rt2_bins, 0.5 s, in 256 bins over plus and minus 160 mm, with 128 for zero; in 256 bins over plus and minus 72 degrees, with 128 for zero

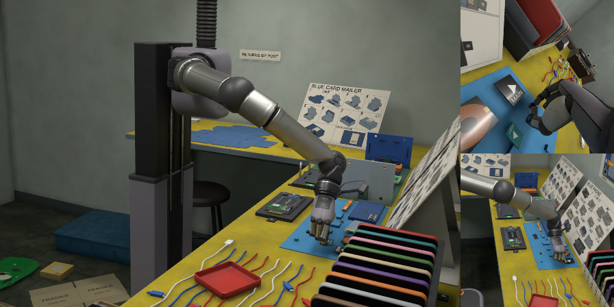R 564 -327 21, 0 0 -100, 7 -100 0, 0, tips 14 29 90, 15 46 92, 5 37 57, -8 35 50. Base. Camera 831 -1435 515, -42 88 -24, 90 44 4

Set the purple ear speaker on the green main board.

0 90 161 130 128 127 202 255 128 128 128 128 128 128 128 128 128 128 128 128 128 128 128
